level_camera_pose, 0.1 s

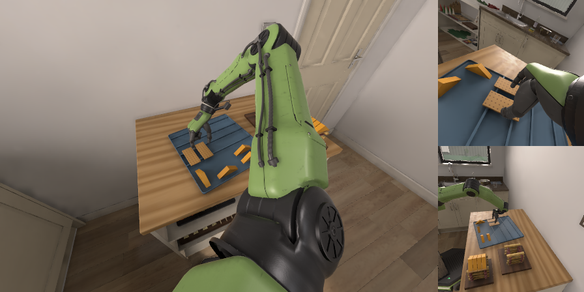R -76 455 451, 8 97 -21, -83 -5 -55, 37, tips 15 11 124, 15 83 125, 6 43 74, -10 41 66. Base. Head -52 46. Camera 512, 0 72 69, 100 0 0
R481614363508597479417495445037t500500500i500500500m500500500r500500500 B500500500 E500500

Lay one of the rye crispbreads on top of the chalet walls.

R481614363508597479417495445036
